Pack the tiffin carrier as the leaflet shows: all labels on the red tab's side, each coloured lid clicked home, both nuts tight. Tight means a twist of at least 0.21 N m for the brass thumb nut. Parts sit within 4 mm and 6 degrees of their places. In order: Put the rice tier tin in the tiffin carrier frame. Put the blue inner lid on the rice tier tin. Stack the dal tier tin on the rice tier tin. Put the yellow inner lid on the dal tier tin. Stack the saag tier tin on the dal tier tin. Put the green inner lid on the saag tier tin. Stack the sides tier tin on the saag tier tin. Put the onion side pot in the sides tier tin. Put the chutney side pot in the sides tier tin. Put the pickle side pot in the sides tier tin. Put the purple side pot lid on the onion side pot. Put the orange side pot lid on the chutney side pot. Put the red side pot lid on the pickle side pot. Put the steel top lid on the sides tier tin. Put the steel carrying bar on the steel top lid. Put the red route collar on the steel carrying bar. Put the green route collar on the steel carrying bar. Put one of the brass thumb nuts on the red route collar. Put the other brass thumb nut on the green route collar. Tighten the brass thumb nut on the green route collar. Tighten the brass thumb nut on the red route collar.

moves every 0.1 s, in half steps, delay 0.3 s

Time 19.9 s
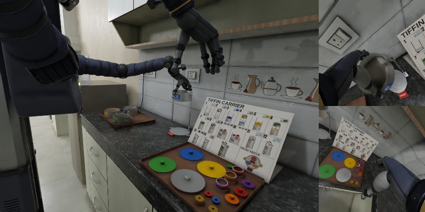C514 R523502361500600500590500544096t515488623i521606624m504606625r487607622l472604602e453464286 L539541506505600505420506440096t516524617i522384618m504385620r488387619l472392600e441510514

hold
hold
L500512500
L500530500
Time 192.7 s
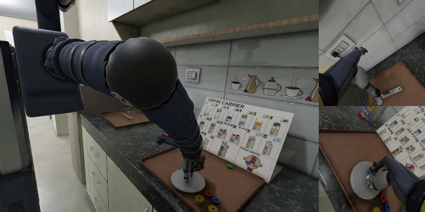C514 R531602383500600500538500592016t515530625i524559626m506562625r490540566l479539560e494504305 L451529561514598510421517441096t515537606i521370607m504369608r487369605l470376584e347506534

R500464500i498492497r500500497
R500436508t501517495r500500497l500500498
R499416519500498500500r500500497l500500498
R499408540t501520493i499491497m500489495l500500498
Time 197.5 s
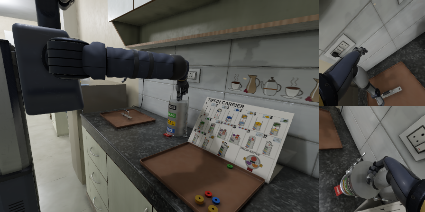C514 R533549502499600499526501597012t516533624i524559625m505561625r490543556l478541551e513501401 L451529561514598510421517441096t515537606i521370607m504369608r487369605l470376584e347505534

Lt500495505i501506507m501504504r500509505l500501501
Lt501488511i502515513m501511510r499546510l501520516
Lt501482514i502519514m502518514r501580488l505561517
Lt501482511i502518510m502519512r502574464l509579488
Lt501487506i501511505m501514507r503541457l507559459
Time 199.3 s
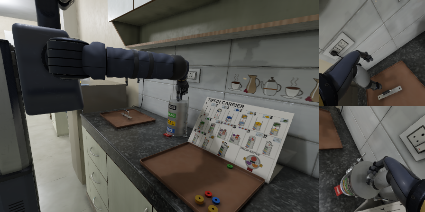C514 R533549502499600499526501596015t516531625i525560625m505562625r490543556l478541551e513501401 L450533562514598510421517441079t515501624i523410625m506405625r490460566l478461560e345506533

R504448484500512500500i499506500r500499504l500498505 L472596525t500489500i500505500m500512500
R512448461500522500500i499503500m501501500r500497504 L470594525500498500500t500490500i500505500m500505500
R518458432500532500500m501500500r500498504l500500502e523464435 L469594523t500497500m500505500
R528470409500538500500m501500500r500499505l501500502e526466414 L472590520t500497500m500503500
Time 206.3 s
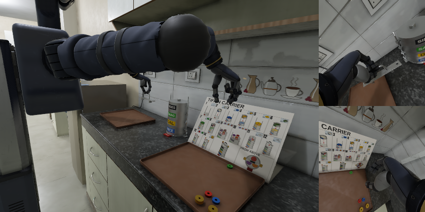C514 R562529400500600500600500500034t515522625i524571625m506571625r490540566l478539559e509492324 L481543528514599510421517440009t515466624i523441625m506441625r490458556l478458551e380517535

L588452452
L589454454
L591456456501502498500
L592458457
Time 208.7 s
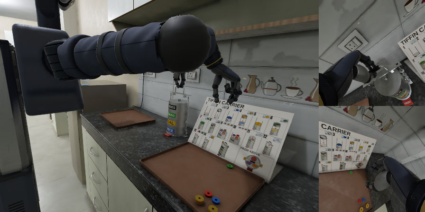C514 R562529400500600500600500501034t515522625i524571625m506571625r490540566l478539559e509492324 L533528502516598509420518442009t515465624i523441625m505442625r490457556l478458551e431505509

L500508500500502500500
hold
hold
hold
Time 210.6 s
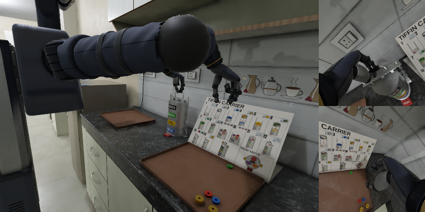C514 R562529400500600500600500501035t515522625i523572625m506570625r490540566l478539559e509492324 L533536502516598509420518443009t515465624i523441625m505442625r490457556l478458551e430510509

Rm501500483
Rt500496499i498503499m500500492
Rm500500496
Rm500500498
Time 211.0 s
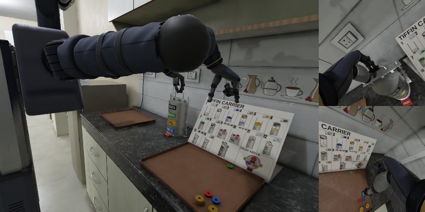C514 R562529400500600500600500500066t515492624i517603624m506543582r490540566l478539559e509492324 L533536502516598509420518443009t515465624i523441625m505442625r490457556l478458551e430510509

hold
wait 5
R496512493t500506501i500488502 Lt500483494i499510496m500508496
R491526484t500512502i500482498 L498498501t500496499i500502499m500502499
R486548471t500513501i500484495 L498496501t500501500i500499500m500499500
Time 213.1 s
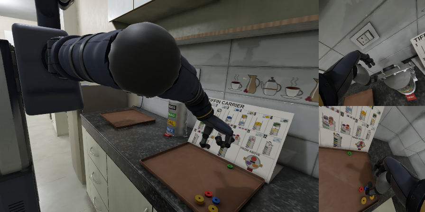C514 R551572376500600500600500501022t516520608i517569606m506543573r490540565l478539559e494500305 L522522510513599508430515430031t514477624i523430625m506430625r490459562l478460557e425503515

R487580475t500501500i500500499m500500501r500501500l501500500 L414506562495476504500
R492558488i499504501m500500501r500500501l500500501 L414510564495478504500r500500501e433508535
R497536497 L414510564495478505500r500501501l500501501e431500534
R500518500 L414510562495476505500e435506527
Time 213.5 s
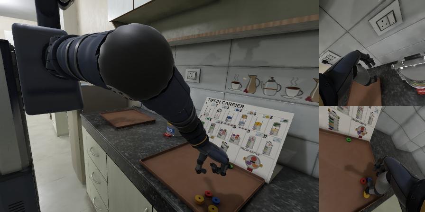C514 R547591367500600500600500500017t516523606i517567606m506543573r490540565l479539558e493501304 L503522524510599507444512418031t514477624i524430625m506430625r490459564l478460558e413505524

L413508560497476503500e436510522
R502500499 L414510562497476503500e431506521
L414514562495476504500e435502518
L415512561495476504500
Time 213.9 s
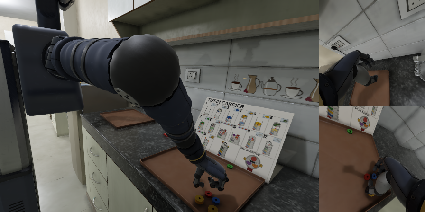C514 R546600366500600500600500500020t516523606i517571607m506543574r490540566l479539559e495503306 L485524537506600505459507409031t514477624i524430625m506430625r490460566l479461560e399507531

R500498500 L415512561495476505500
L422512555495474505500
L433510548497474503500
L455508533497480503500
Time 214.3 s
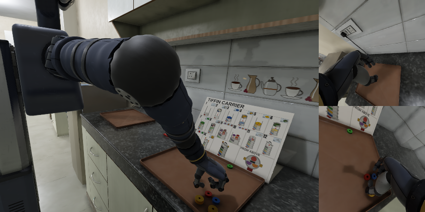C514 R546600366500600500600500500020t516523606i517571607m506543574r490540566l479539559e495504306 L466527550504600503475504403031t514477624i524430625m506430625r490460566l478461560e384508536

L478504517499486502500
L493502506
hold
hold
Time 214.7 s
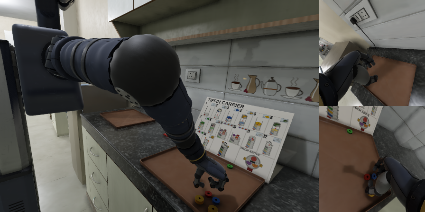C514 R546600366500600500600500500020t516523606i517571607m506543574r490540566l479539559e495503306 L452529560501600500493500400031t514477624i524430625m506430625r490460566l478461560e374509537

hold
R500508500
R500520500
R502530499
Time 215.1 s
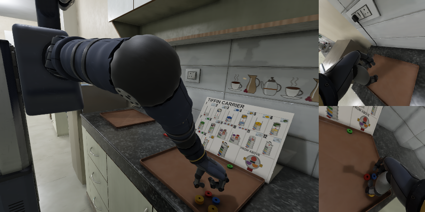C514 R546600366500600500600500500020t516523606i517571607m506543574r490540566l479539559e495503306 L451529561500600500495500400031t514477624i524430625m506430625r490460566l478461560e374509537

R502534501e520506519
R500528500
R501516502
R499510498
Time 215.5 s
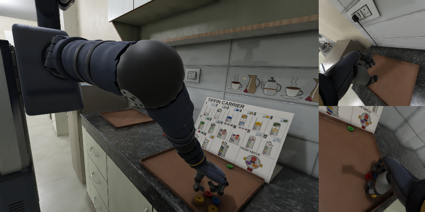C514 R546605365500600500600500500020t516523606i517571607m506543574r490540566l479539559e497505308 L451529561500600500495500400031t514477624i524430625m506430625r490460566l478461560e374509537

R500504500
hold
hold
R498502501t501504500i501495500
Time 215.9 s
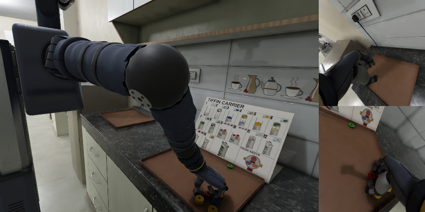C514 R546608366500600500600500500020t516522606i517571607m506543574r490540566l479539559e499505311 L451529561500600500495500400031t514477624i524430625m506430625r490460566l478461560e374509537

R497504503
Rt501504500
Ri500496501
Rt500502500i500496501
Rt500502500i500496501
Rt500503500i500496500
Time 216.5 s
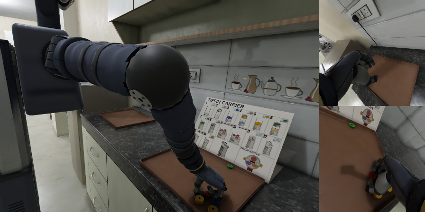C514 R546609366500600500600500500014t517526606i518567607m506543574r490540566l479539559e499506311 L451529561500600500495500400031t514477624i524430625m506430625r490460566l478461560e374509537

Rt500500499i500499500
Rt500502499i500497499m500500498r500500498l500501498
Rm500500497r500500497l501500497
Rt500503499i500496499m500500497r500500497l501500497
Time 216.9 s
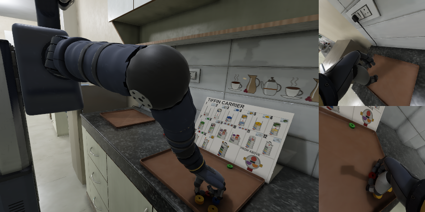C514 R546609366500600500600500500011t517528606i518564607m506543574r490540566l479539559e499506311 L451529561500600500495500400031t514477624i524430625m506430625r490460566l478461560e374509537

Rt500503499i501496499m500500497r500500497l501501498
Rm500500497r500500497l500500498
Rm500500497r500500497l500500498
R499500498
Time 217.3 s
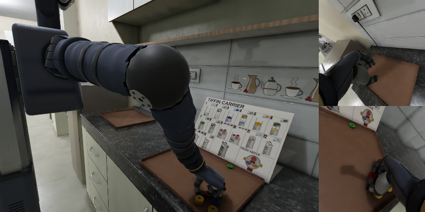C514 R546609366500600500600500500010t518529606i518564607m506543571r490540563l479539557e499506311 L451529561500600500495500400031t514477624i524430625m506430625r490460566l478461560e374509537

R499486498m500500497r500501498l500501498
R499466502
R497442511500494500500
R496426524500486500500m500501499r499501499l500501499
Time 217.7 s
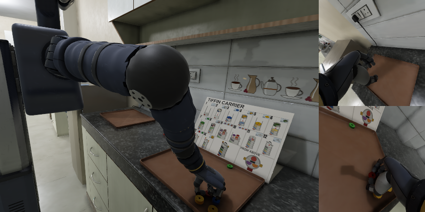C514 R546608366500600500600500500009t518530606i518564608m506543568r490540560l479539554e499506311 L451529561500600500495500400031t514477624i524430625m506430625r490460566l478461560e374509537

R491422550500480500500
R488426576500478500500
R488432589500478500500
R487436593500478500500r500501499
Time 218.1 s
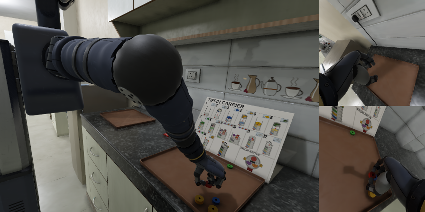C514 R546598368500600500600500504009t518530606i518564608m506544565r490541559l479541553e495503306 L451529561500600500495500400031t514477624i524430625m506430625r490460566l478461560e374509537

R485440594500478500500 L500500500
R483440594500480500500
R483442596500482500500e544490552
R484444598501482502500e546484560
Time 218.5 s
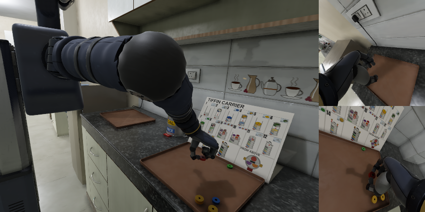C514 R543583386500600500598500521009t518530606i518564608m506544565r490542558l478541552e498502309 L451529561500600500495500400031t514477624i524430625m506430625r490460566l478461560e374509537

R486444597501480502500e543484565
R483446596500480500500e540486568
R484446598500482500500e537480573
R484448598500482500500
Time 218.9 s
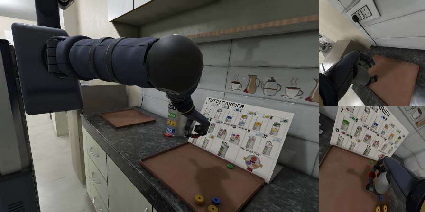C514 R539570406500600500594500534009t518530606i518564608m506544565r490542557l478541552e507500320 L451529561500600500495501400031t514477624i524430625m506430625r490460566l478461560e374509537

R484450598502480499500
R483450600502480499500
R483450600500482500500
R483452600500482500500e516472587
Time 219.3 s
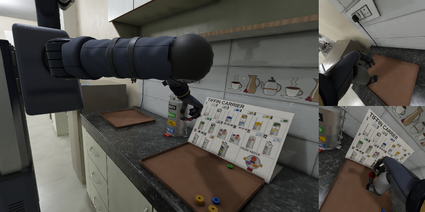C514 R536559427500600499588500547009t518530606i518564608m506544565r490542557l478541552e515497335 L451529561500600500495500400031t514477624i524430625m506430625r490460566l478461560e374509537

R483454600502482499500
R483454602502480499500
R483456602500480500500
R483458602500480500500
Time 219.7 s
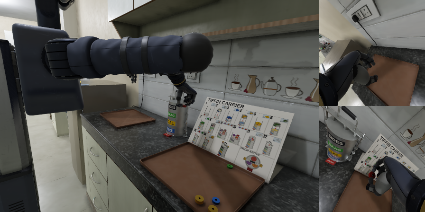C514 R533549449500600499581501559009t518530606i518564608m506544565r490542557l478541552e520492353 L451529561500600500495500400031t514477624i524430625m506430625r490460566l478461560e374509537

R483460602502480499500e490480588
R484462604502480499500
R482466605502480499500
R480470607502478499500
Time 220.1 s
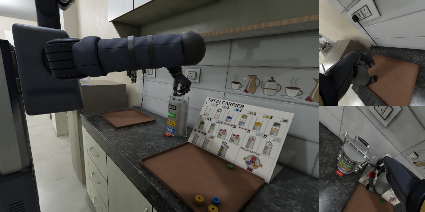C514 R529539471500600499571501570009t518530606i518564608m506544565r490542557l478541552e520488373 L451529561500600500495500400031t514477624i524430625m506430625r490460566l478461560e374509537

R483478609502476499500
R482488607502476499500t500501500i501495497
R483508596501474498500e457512589
R487524580501476498500
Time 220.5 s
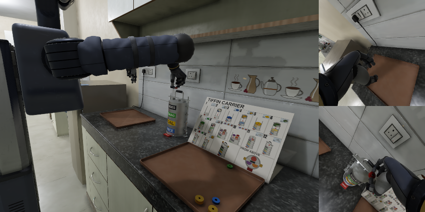C514 R525532493500600500559501581009t518530606i518564608m506544565r490542557l478541552e516486393 L451529561500600500495500400031t514477624i524430625m506430625r490460566l478461560e374509537

R493532550502482499500
R498530521502490499500
R504520505502494499500
R502510499
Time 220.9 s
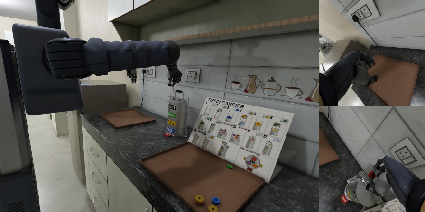C514 R522532514500600499543500590010t518529607i518564607m506544565r490542557l478541552e506489412 L451529561500600500495500400031t514477624i524430625m506430625r490460566l478461560e374509537

R500502500
hold
hold
hold
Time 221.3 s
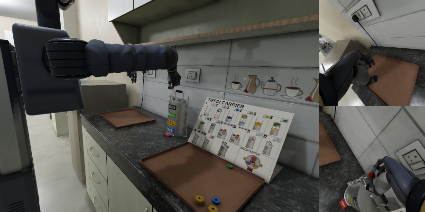C514 R522537517500600500538500592010t518529607i518564607m506544565r490542557l478541552e505492415 L451529561500600500495500400031t514477624i524430625m506430625r490460566l478461560e374509537

hold
hold
hold
R502508499
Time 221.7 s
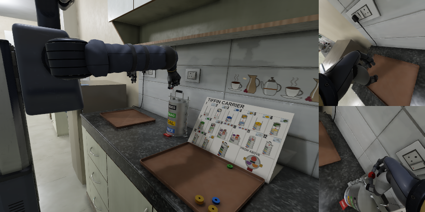C514 R522537518500600500538500592010t518529607i518564607m506544565r490542557l478541552e505492415 L451529561500600500495500400031t514477624i524430625m506430625r490460566l478461560e374509537

R504516501
R504526501
R500532500
R499528498
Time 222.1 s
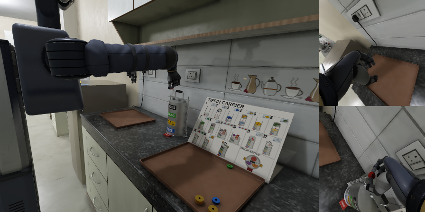C514 R522537517500600500538500592010t518529607i518563607m506544565r490542557l478541552e505493415 L451529561500600500495500400031t514477624i524430625m506430625r490460566l478461560e374509537

R500520500
R500518500
R498520501
R500522500
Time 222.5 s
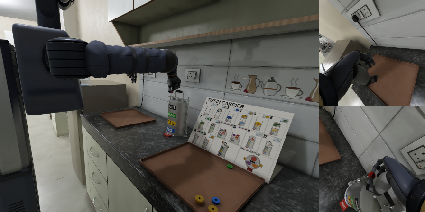C514 R522543518500600500538500592010t518529607i518563607m506544565r490542557l478541552e505496415 L451529561500600500495500400031t514477624i524430625m506430625r490460566l478461560e374509537

R500520500
R499512498
hold
hold
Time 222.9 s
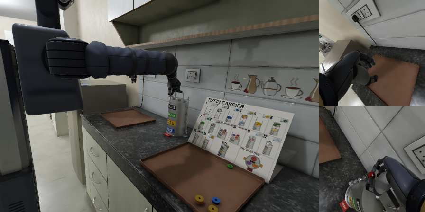C514 R522548518500600500538500592010t518529607i518563607m506544565r490542557l478541552e505498415 L451529561500600500495500400031t514477624i524430625m506430625r490460566l478461560e374509537

R500502500
Rt499501499i500496499
R500500500i500499500
R500498500t500499500i500501500
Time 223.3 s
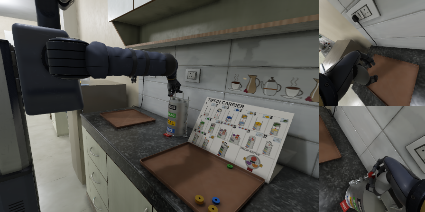C514 R522549518500600500538500592010t518529607i518563607m506544565r490542557l478541552e505499415 L451529561500600500495500400031t514477624i524430625m506430625r490460566l478461560e374509537

Rt500497500i500502500
R500494500t500496501i500503500
R500480500t500495502i500504500
R500460500500502500500t499495500i499506500m500499504r500498503l500498502e499476502
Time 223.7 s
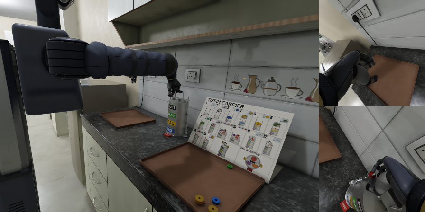C514 R522549518500600500538500592011t518529606i518565608m506544565r490542557l478541552e505499415 L451529561500600500495500400031t514477624i524430625m506430625r490460566l478461560e374509537

R503438495500508500500t499497499m500500506r500497504l501498503e499458498
R506424486502516499500m500500506l501498503
R515432471502526499500m500500505r500500505l501500505
R523452456502534501500l500501503
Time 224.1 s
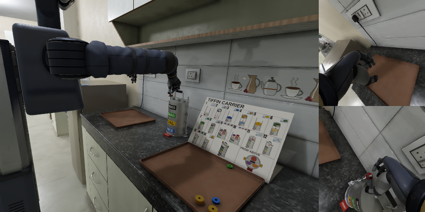C514 R522543518500600500539500592019t518523607i517570608m506544567r490541559l478540553e505497415 L451529561500600500495500400031t514477624i524430625m506430625r490460566l478461560e374509537

R532474443504538501500m500500502r500501503l500500503
R536490436504538501500r500500502
R539500431504538501500m500500501
R540510428504538501500e525490443
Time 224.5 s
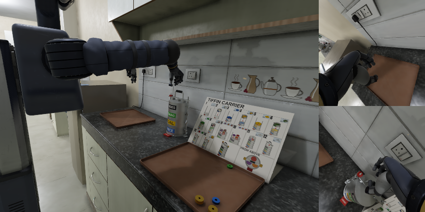C514 R526531511500600502557498582021t517522606i517572608m506543573r490540565l479540558e507488410 L451529561500600500495500400031t514477624i524430625m506430625r490460566l478461560e374509537

R541516424504538501500e523490442
R542520422502538501500
R544526419502538501500
R544532419504538501500
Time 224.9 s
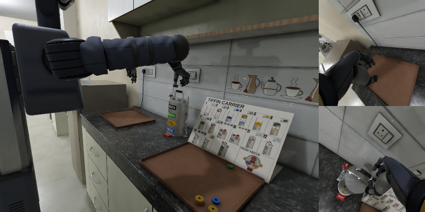C514 R534531496501600506578495562021t517522606i517572608m506544574r490540566l479539559e514485398 L451529561500600500495500400031t514477624i524430625m506430625r490460566l478461560e374509537

R546536419504538501500
R545538417504538501500e512510447
R545542417502538501500
R545542417502538501500
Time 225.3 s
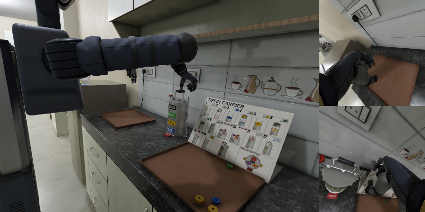C514 R543537479503600510592494538021t517522606i517572608m506544574r490540566l479539559e518486385 L451529561500600500495500400031t514477624i524430625m506430625r490460566l478461560e374509537

R545548417502538501500
R547550416504538501500
R545554417504538501500e503522460
R545554417504538501500e501518460
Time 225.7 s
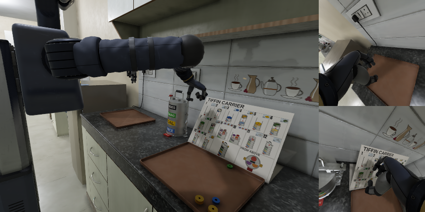C514 R553546461505599511599494510021t517522606i517572608m506544574r490540566l479539559e520490374 L451529561500600500495500400031t514477624i524430625m506430625r490460566l478461560e374509537

R544556419504538499500e500524463
R544558419504538499500e500528469
R542564422504538501500e499526473
R543566424504538501500
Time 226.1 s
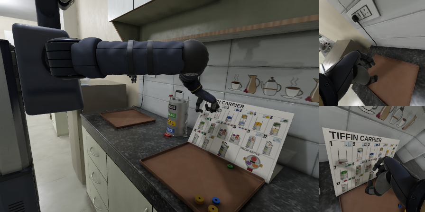C514 R563558443507599513598495482021t517522606i517572608m506544574r490540566l479539559e521495364 L451529561500600500495500400031t514477624i524430625m506430625r490460566l478461560e374509537

R541568424504538501500
R538570427504538501500
R535576432504538501500
R533580439502538501500
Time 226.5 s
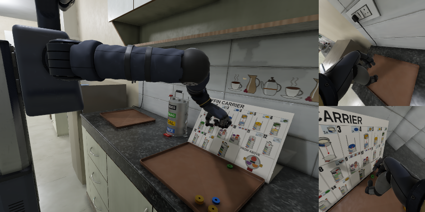C514 R572571427511598514589496455021t517522606i517572608m506544574r490540566l479539559e521501358 L451529561500600500495500400031t514477624i524430625m506430625r490460566l478461560e374510537

R528582451502538499500e496538524
R521580463504534499500e496536530
R512562478504524499500
R505540488502514499500
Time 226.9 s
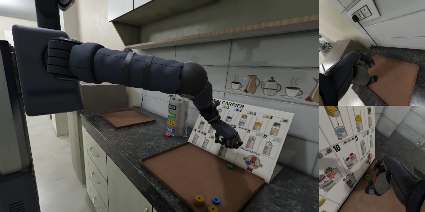C514 R580588412514598513573499432021t517522606i517572608m506544574r490540566l479539559e520509357 L451529561500600500495500400031t514477624i524430625m506430625r490460566l478461560e374509537

R503518495500508500500
R499508498
hold
R500500500
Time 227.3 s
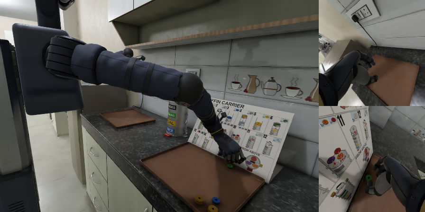C514 R582600408516598513561500421021t517522606i517572608m506544574r490540566l479539559e519516362 L451529561500600500495500400031t514477624i524430625m506430625r490460566l478461560e374509537

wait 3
R500508500
R502520499
R503530497
R501534498
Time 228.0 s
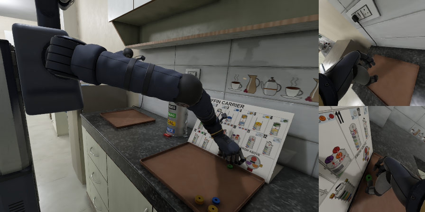C514 R583600408516598513561500421021t517522606i517572608m506544574r490540566l479539559e519517363 L451529561500600500495500400031t514477624i524430625m506430625r490460566l478461560e374509537

R500526500
R500518500
R500508500
R500504500
